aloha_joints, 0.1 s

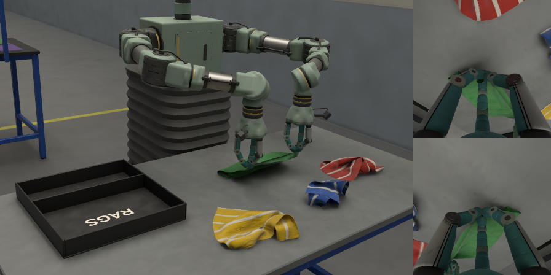R joints 89 21 -98 80 -120 98 29, 564 -103 82, 0 0 -100, -100 -1 0, 1, tips 0 -9 147, 6 4 147, -7 4 148. L joints 89 26 -98 86 -120 98 31, 550 122 83, 0 -1 -100, 100 1 0, 0, tips 0 8 144, 6 1 146, -9 -4 147. Torso joints 394. Base. Camera 1580 -1029 655, -75 56 -34, 59 81 4
[1.558, 0.448, -1.702, 1.506, -2.100, 1.712, 0.543, 0.00, 0.000, 0.008, 0.144, 0.006, 0.001, 0.146, -0.009, -0.004, 0.147, 1.560, 0.375, -1.708, 1.404, -2.087, 1.718, 0.498, 0.00, 0.000, -0.009, 0.147, 0.006, 0.004, 0.147, -0.007, 0.004, 0.148, 0.394, 0.000, 0.000, 0.000]

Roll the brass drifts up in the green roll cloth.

[1.522, 0.419, -1.709, 1.419, -2.104, 1.674, 0.504, 0.21, 0.000, -0.011, 0.131, -0.025, 0.015, 0.119, 0.024, 0.014, 0.119, 1.525, 0.344, -1.715, 1.312, -2.090, 1.683, 0.457, 0.24, 0.000, 0.017, 0.129, -0.025, -0.014, 0.119, 0.025, -0.015, 0.119, 0.394, 0.000, 0.000, 0.000]
